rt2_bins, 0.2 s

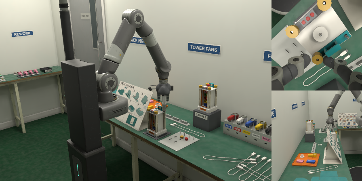R 500 -17 198, 1 0 -100, 67 75 0, 24, tips 0 -25 176, 30 121 160, 0 22 178, -30 121 160. Base. Camera -709 -1259 881, 59 75 -31, 78 -63 -4

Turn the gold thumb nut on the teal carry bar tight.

0 128 128 128 128 128 128 215 128 128 128 128 129 127 128 128 128 128 129 128 128 128 128
